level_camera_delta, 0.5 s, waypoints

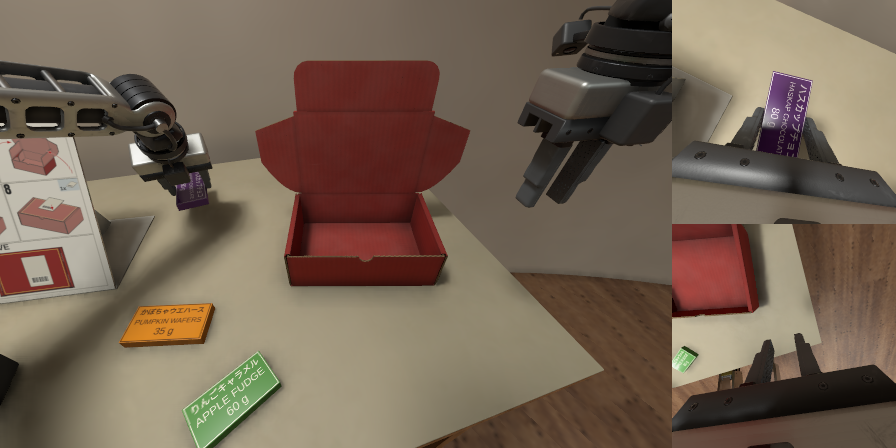R 235 174 247, 0 100 1, 99 0 17, 30. L -299 306 460, -19 88 43, 91 0 41, 55. Base. Head -10 42. Camera 378, 0 67 74, 100 0 0

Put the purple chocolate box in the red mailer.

R500500500 L630432368501508499497 B500500500
